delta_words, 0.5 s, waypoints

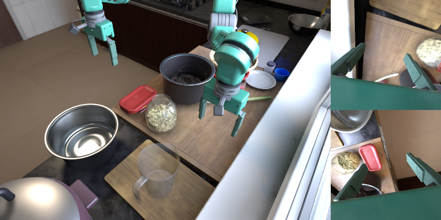R -231 430 706, 0 100 0, -78 0 63, 104. L 163 499 433, 0 100 0, -78 0 63, 104. Base. Camera 1487, 0 71 70, 100 0 0

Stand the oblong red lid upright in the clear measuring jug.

R left 3 away 2 tipaway 0 L left 3 down 2 away 3 tipaway 0 B500415500
